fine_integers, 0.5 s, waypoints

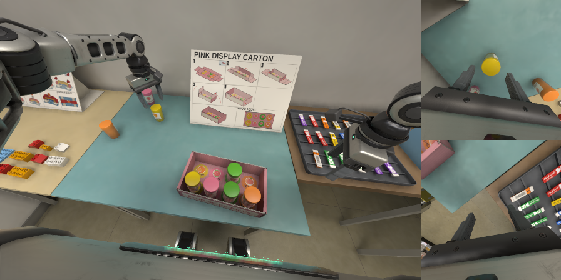R 339 -318 127, 0 0 -100, 90 -43 0, 73. L 593 306 109, 0 0 -100, -78 63 0, 68. Base. Head 6 52. Camera 115 8 482, 61 6 -79, 10 -99 0
33902,-31765,12748,26536,16787,27,7306,59266,30641,10856,13536,-28343,2,6818,0,0,0,1033,9087

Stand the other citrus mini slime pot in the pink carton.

33909,-31759,12745,26536,16788,24,7306,59277,30506,7776,13541,-28351,6,6486,-26,2,2,1038,9084
